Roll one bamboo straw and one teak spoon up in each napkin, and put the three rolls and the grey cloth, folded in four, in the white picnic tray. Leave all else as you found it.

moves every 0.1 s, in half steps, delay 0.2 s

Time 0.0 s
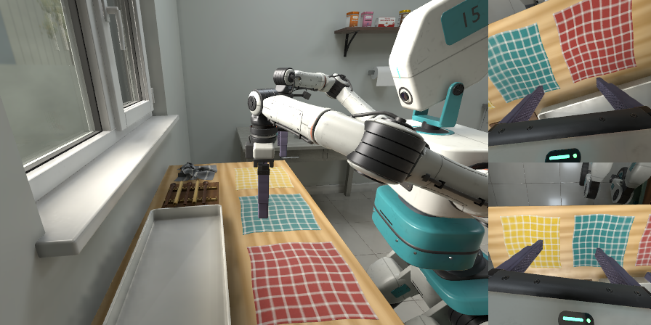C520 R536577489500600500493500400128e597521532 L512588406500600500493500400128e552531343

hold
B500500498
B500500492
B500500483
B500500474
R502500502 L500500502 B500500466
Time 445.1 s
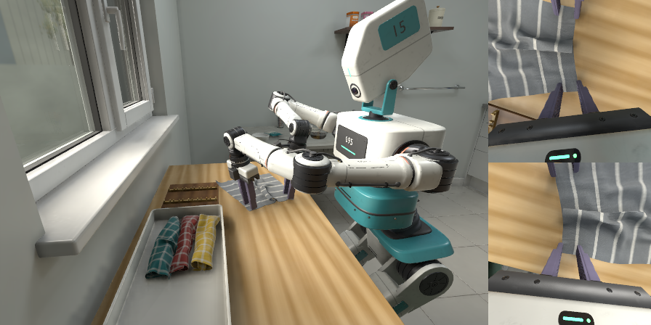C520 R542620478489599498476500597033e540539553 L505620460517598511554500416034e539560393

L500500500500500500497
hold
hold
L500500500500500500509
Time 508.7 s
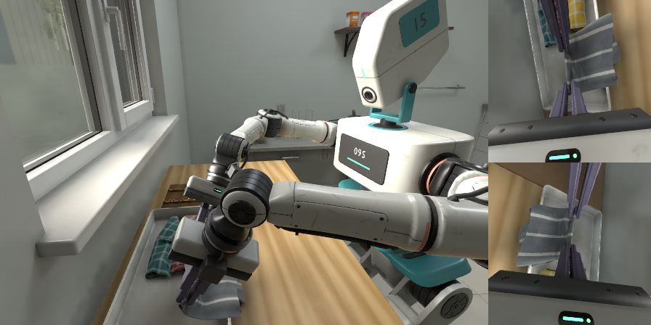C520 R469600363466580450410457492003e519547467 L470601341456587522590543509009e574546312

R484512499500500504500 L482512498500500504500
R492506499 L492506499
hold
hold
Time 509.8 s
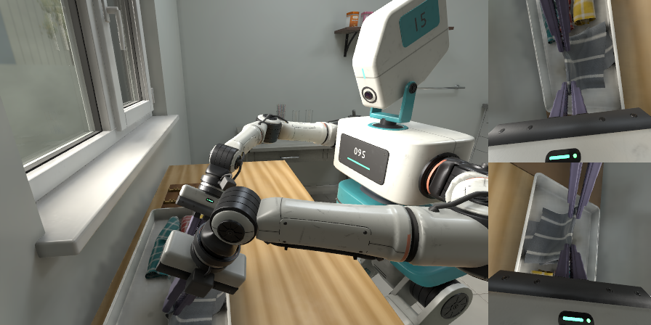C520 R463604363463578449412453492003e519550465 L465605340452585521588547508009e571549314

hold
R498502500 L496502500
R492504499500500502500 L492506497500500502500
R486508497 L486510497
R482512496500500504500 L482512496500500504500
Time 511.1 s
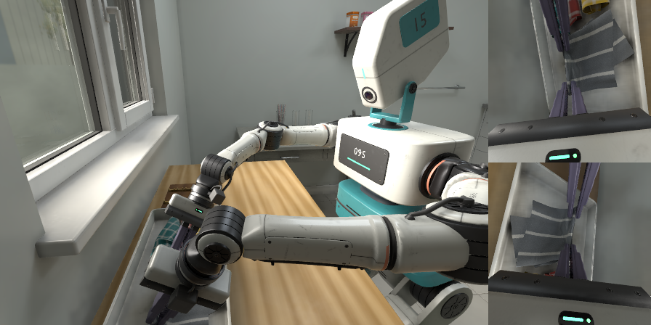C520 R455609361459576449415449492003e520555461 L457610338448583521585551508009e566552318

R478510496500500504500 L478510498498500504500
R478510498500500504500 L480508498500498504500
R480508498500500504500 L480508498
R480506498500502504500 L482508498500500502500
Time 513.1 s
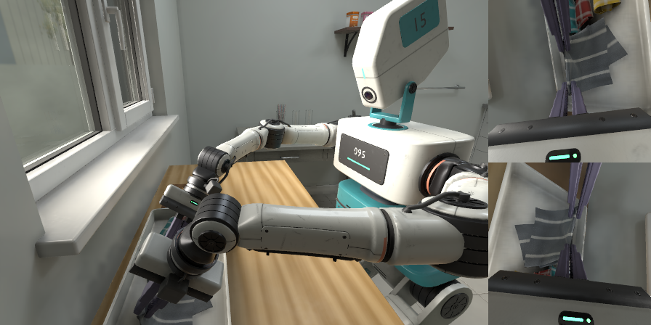C520 R453602360456574449417445492003e521552459 L454602338444580521583555508009e566550318

R528460503 L528458503500500498500
R530456503500500498500 L528456503500500496500
R532452503500500496500 L530454503500500496500
R532452503503500494500 L532452503502500496500e521470494
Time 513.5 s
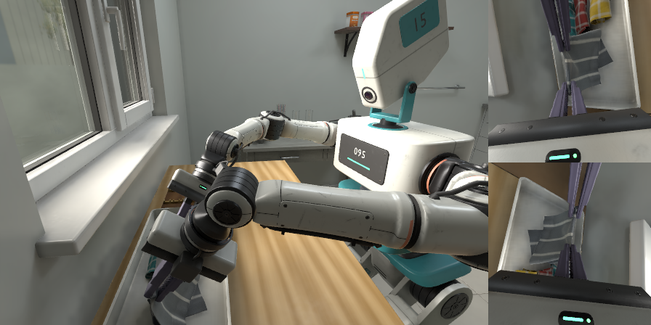C520 R458592361456574449417445492003e521546463 L460593338445581521583555508009e571546315

R534452505503500494500 L536454503503500494500
R536452505503500494500 L536454503503500494500
R538454505503500494500 L538458505503500492500
R538460505505500494500 L540462506503500492500
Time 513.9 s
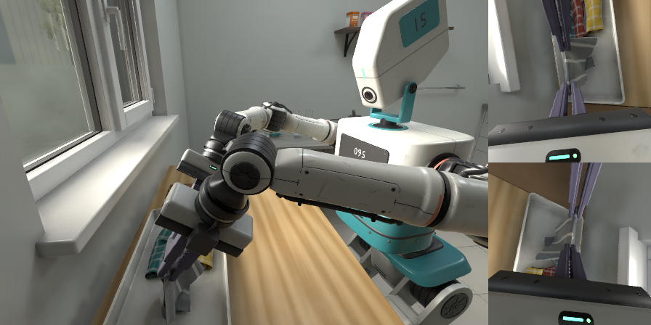C520 R465582361459576450415448492003e522539464 L467582339448582522585552509009e575540314

R538468505505500492500 L540470506503502492500
R542476506503500492500e510472503 L542478506503502492500
R545480508505498492500 L545486508505500490500
R547484514507498491500 L549488513507498491500
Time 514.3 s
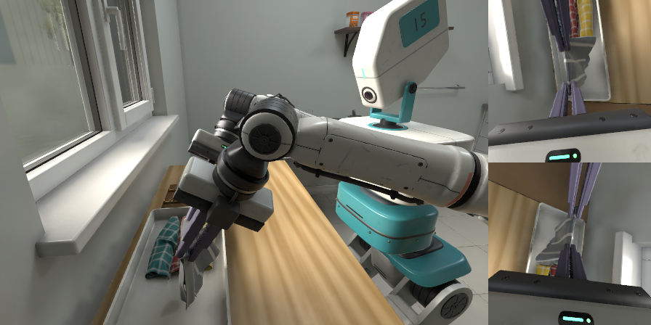C520 R474573363463579452412453491003e524533465 L475574340452584524588547509009e580536312

R549488519509496487500 L552494519509496489500
R550488525513494487500 L556498525513494487500
R552488529515494487500 L557498531515494485500
R549488531515494485500 L555498533515494485500
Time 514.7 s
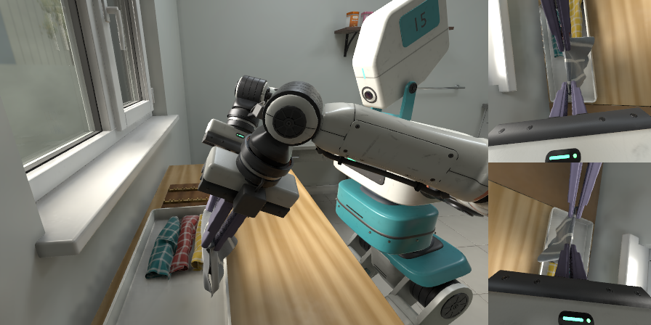C520 R484569366469584455409460487003e526528466 L486571343458586527591540513009e585535309

R541490532517494488500 L547502534515494487500
R535492533517494490500 L541504536517494488500e517502492
R527494535519494490500 L535506537519494490500e517504492
R521494538521492492500 L528508541521494492500
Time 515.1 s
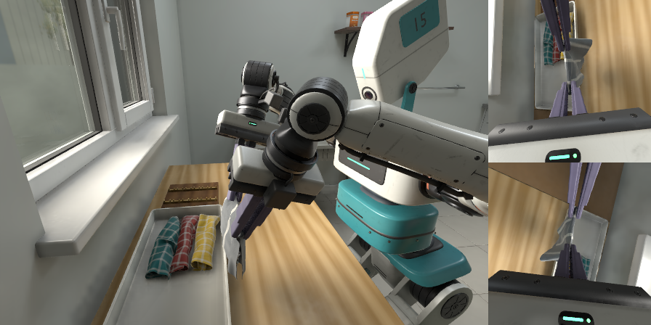C520 R495567372480591464407471478003e528525466 L498571350464587535593529522009e590537306

R518496540523492494500 L524512546523494494500
R516496546527494494500 L521514552525494494500
R514496549529494495500 L521516558526492496500
R513498551528492497500 L518516562528492497500
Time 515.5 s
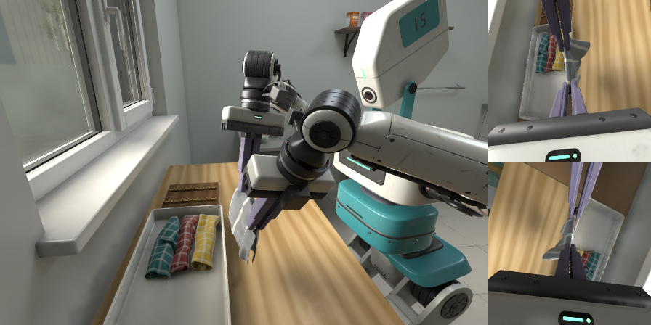C520 R500565380487597477407480470003e530523464 L505573359468582547593519530009e594539304

R511498553530492499500 L518516564530492499500
R509498553530492501500 L516518564530494501500
R510500549528494503500 L512518561528494503500
R510500547526494502500e512484497 L511516559526494502500e513518491
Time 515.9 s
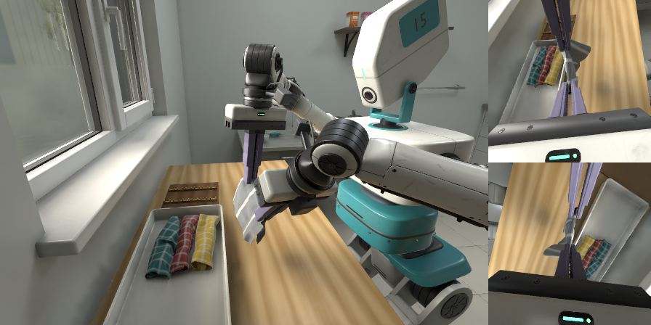C520 R503565392491600498408491461003e533522460 L509576373467572561592510539009e598545301

R508500541524494502500e518480498 L509514553524494502500
R507500537522496502500e520480496 L508512547520496504500
R507500529518498502500e516486499 L506510539516498503500
R506498523512498503500e510488503 L505508529512498503500
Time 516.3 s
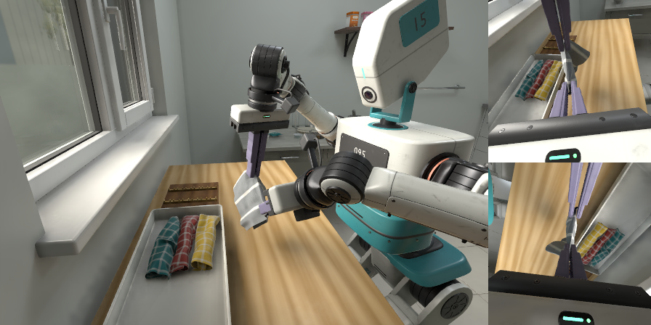C520 R505565401489598515410496456003e536518459 L511579385463560571590503544009e601549299

R503500512e504494504 L503506516508498501500
R500500504502500500500e502498500
L500500500
hold
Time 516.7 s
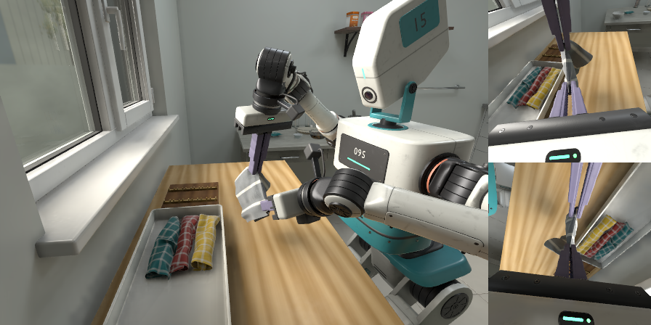C520 R506565407486596526411499454003e538516459 L513581392460550577589500546009e602552298

hold
hold
hold
hold
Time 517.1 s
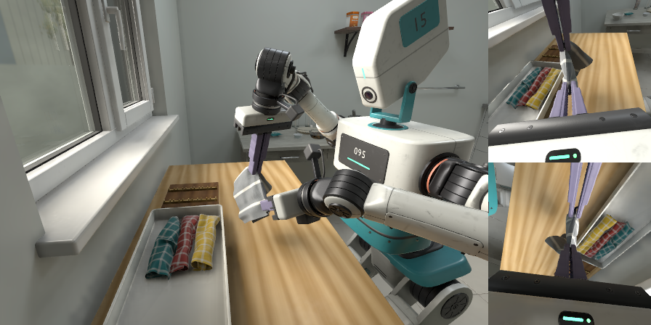C520 R506565407486596526411500454003e538516459 L513581393460550577589500546009e602552298

hold
hold
hold
hold
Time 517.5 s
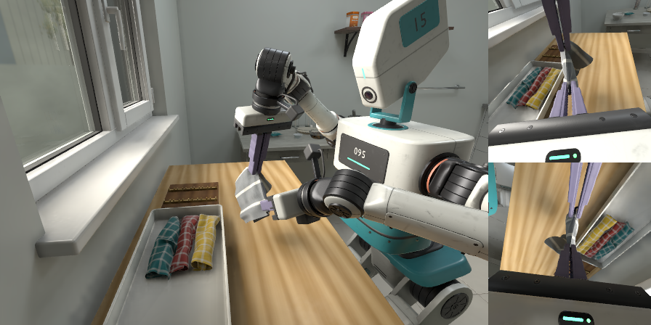C520 R506565407486596526411500454003e538516459 L513581393460550577589500546009e602552298

hold
hold
hold
hold
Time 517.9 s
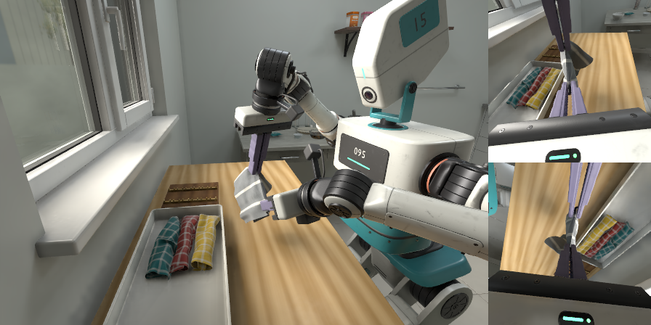C520 R506565407486596526411500454003e538516459 L513581393460550577589500546009e602552298

hold
hold
hold
hold
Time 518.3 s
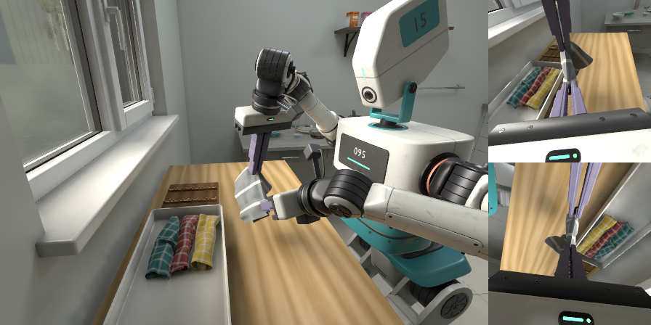C520 R506565407486596526411500454003e538516459 L513581393460550577589500546009e602552298

hold
hold
L500500500500500500510
hold
L500500500500500500514
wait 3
L500500500500500500507
hold
